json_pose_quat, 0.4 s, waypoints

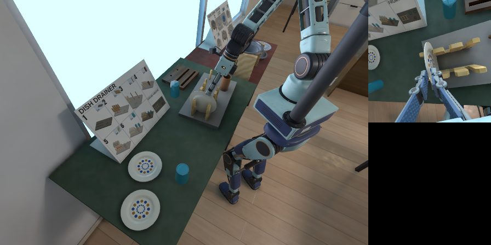R 251 319 193, 7 32 -94, 65 -74 -21, 11. Base. Camera -308 780 796, 55 -33 -77, -46 -89 4
{"arm": {"position": [0.251, 0.319, 0.193], "rotation": [0.143, -0.927, -0.334, -0.088], "gripper": 0.011}, "base": [0.000, 0.000, 0.000]}

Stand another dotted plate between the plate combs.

{"arm": {"position": [0.250, 0.318, 0.198], "rotation": [0.143, -0.927, -0.336, -0.088], "gripper": 0.020}}
